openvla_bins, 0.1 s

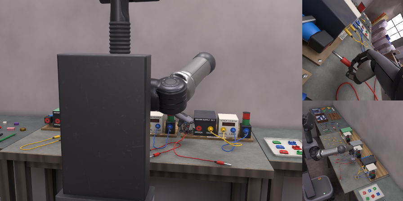R 165 158 1451, 0 97 22, 96 7 -27, 0, tips 14 31 90, 16 44 91, 6 38 53, -8 36 47. Base. Camera 469, 1 -98 -19

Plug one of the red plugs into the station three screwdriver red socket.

128 128 129 128 128 128 0 128 128 128 128 128 128 128 128 128 128 128 128 128 128 128
